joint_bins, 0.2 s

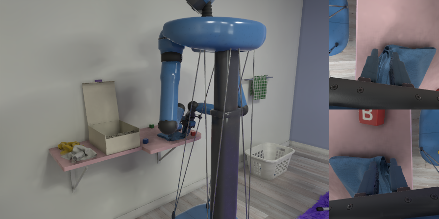R joints -50 -25 126 -16 -87 -41, 300 -64 37, 35 0 -94, -94 0 -35, 24. L joints -51 -25 126 -17 -87 -40, 300 60 38, 35 0 -94, 94 0 35, 25. Torso joints 704. Base. Camera -900 1022 556, 78 -59 -21, -60 -80 -1

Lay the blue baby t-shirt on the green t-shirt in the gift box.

130 130 129 134 122 125 66 131 129 129 134 123 125 67 128 128 128 128
